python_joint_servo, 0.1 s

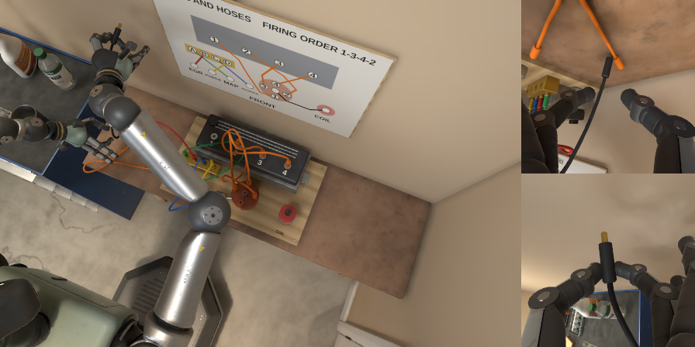R joints 100 4 -66 73 -52 -35 -115, 732 185 489, 80 51 -32, 16 -70 -70, 7, tips 0 -13 143, 23 78 145, 0 11 145, -23 78 145. L joints 106 76 -116 114 -37 4 -6, 576 286 122, 48 -47 -75, 70 71 0, 27, tips 0 23 145, 23 -98 133, 0 -22 146, -23 -103 129. Torso joints 701. Base. Camera 308 -400 1309, 27 11 -96, 38 -93 0
right.servo_j([1.752, 0.066, -1.146, 1.277, -0.910, -0.612, -2.001])
right.gripper.move(0.007)
right.move_thumb(0.000, -0.013, 0.143)
right.move_index(0.023, 0.078, 0.145)
right.move_middle(0.000, 0.011, 0.145)
right.move_ring(-0.023, 0.078, 0.145)
left.servo_j([1.843, 1.322, -2.027, 1.983, -0.644, 0.073, -0.113])
left.gripper.move(0.027)
left.move_thumb(0.000, 0.023, 0.145)
left.move_index(0.023, -0.098, 0.133)
left.move_middle(0.000, -0.022, 0.146)
left.move_ring(-0.023, -0.103, 0.129)
torso.move(0.701)
base.move(0.000, 0.000, 0.000)

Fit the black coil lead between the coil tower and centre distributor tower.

right.servo_j([1.752, 0.065, -1.146, 1.276, -0.911, -0.611, -2.001])
right.gripper.move(0.000)
right.move_thumb(0.000, 0.021, 0.121)
right.move_middle(0.000, -0.041, 0.091)
right.move_ring(-0.023, 0.077, 0.145)
left.servo_j([1.806, 1.324, -2.037, 2.018, -0.592, -0.012, -0.101])
left.move_thumb(0.000, 0.024, 0.145)
left.move_index(0.023, -0.103, 0.129)
left.move_middle(0.000, -0.021, 0.146)
